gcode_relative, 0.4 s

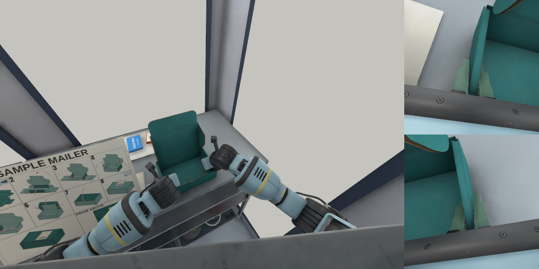R 520 -73 30, 54 21 -82, 37 -93 0, 9. L 434 135 33, 62 24 -75, 38 -93 2, 10. Base. Head -5 42. Camera 93 -8 599, 74 -6 -67, -9 -100 0

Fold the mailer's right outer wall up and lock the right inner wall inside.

T1 G91 G1 X3.5 Y1.2 Z-3.2 A2.9 B-6.8 C-0.4 S6.0
T2 G91 G1 X1.7 Y-0.9 Z-2.4 A0.1 B0.1 C-0.8 S8.8
